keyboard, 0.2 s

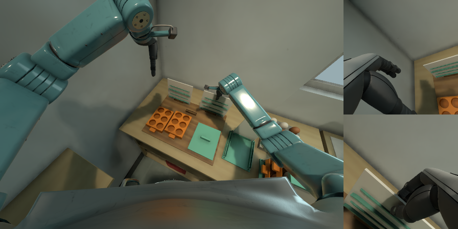R 274 500 477, 2 100 4, 45 -5 89, 1, tips 15 38 124, 21 54 125, 4 54 126. L -72 261 431, 0 100 0, 6 0 -100, 96, tips 15 12 123, 21 -106 124, 4 -106 125. Base. Head -3 55. Camera 674, 0 82 58, 100 0 0

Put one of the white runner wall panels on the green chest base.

R> r15 x1
